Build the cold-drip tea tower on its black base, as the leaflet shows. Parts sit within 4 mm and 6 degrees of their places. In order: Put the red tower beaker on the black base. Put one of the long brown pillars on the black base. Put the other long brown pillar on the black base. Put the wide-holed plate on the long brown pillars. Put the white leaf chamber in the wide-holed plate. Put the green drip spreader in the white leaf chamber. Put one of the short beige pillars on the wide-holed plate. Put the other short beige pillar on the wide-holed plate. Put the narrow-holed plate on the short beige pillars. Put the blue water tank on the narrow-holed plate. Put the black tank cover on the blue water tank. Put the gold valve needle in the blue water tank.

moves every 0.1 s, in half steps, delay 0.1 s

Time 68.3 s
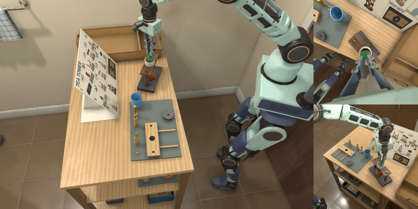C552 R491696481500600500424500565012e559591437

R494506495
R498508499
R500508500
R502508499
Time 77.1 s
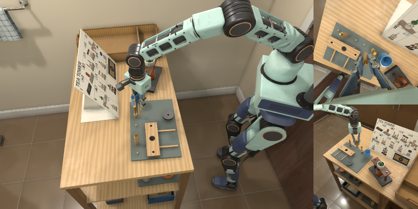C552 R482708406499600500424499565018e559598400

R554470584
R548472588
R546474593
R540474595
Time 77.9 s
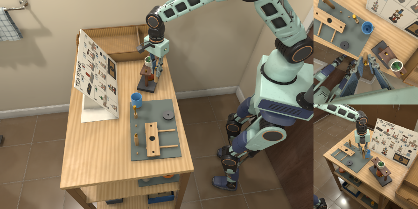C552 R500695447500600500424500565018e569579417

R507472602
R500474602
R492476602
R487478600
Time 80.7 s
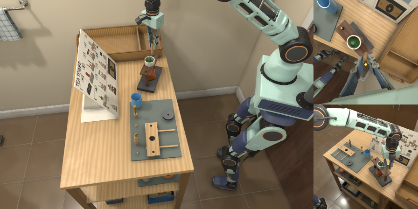C552 R495697497500600500424500565018e559595446

R500506500
R500504500
R500504500
R500506500
hold
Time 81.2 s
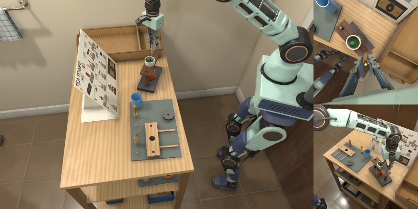C552 R495698497499600500424500565018e559595447

R500500500
hold
hold
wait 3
R500500500500500500513
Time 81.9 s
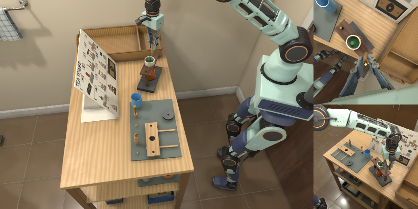C552 R495698497500600500424500565018e559595447

hold
hold
hold
hold
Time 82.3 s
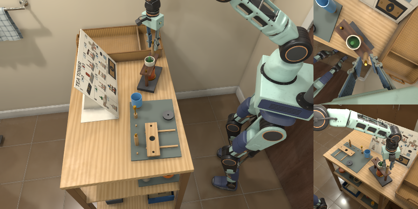C552 R495698497500600500424500565031e559595447

hold
R499484498
R500464500
R500444500
R499434498
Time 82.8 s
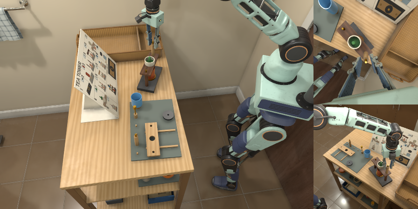C552 R495693497499600500424500565031e560594446

R497444482
R495462462
R491486434
R486502410499500498506
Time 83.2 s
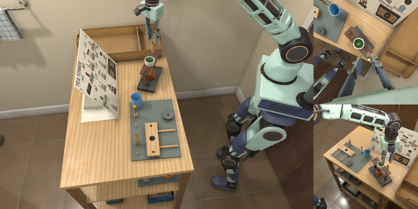C552 R494683491499600500424499565031e563588443

R486516400
R485522398
R485524398
R484524401
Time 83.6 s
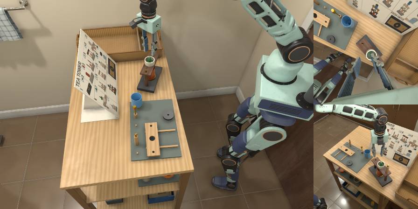C552 R491686469500600500424500565037e563585432

R486524400
R486524400
R485524398
R485524398
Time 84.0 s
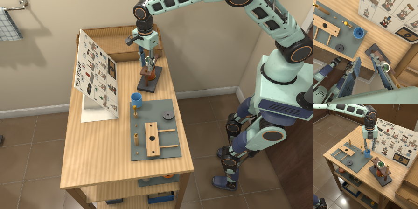C552 R487691447500600500424500565037e563586421

R486524400
R485524398
R484522401501500502500
R485524398
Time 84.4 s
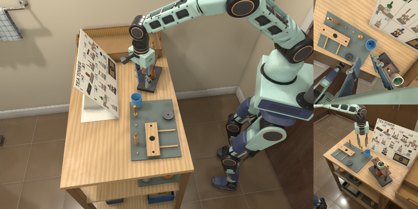C552 R484697425500600500424500565037e562588411

R485524398
R486524400
R485524398
R485524398
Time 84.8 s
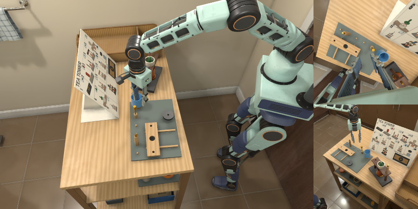C552 R481702403500600501424500565037e561594401

R484524401
R485524404
R489524418
R491522432
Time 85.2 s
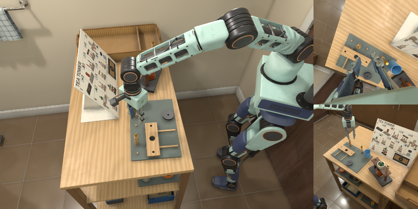C552 R478707381500600501424500565037e559603392

R492520457
R495518474498500501500
R499512490
R499504498
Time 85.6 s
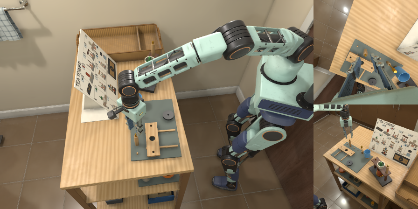C552 R477712373500600500424500565037e557610388

hold
hold
R500512500
R501528498
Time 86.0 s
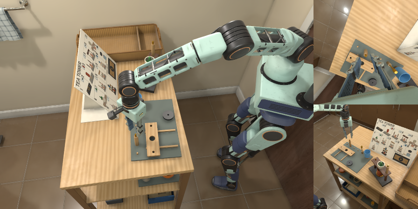C552 R477712373500600500424500565037e557610388

R501546498
R501556498
R499554498
R500548500
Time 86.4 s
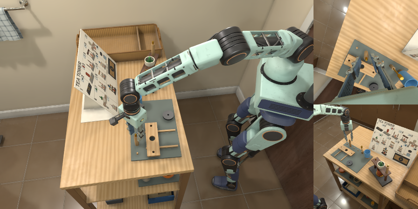C552 R477722372500600500424500565037e556615387

R500534500
R500522500
R500510500
hold
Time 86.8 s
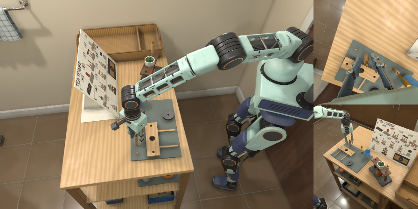C552 R477729372500600500424500565037e554620387

hold
R500500500500500500475
R500500500
hold
hold
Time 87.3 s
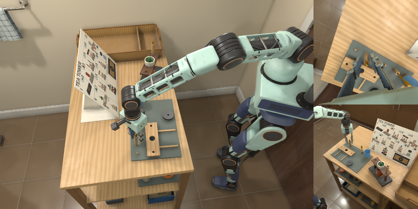C552 R477729372500600500424500565028e554620387

hold
hold
R500500500500500500493
R500500500500500500504
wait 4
R500482500
R501466502
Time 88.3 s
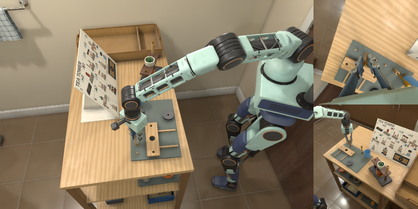C552 R477729372500600500424500565018e554620387

R503454518
R505452538
R504448565
R508450585
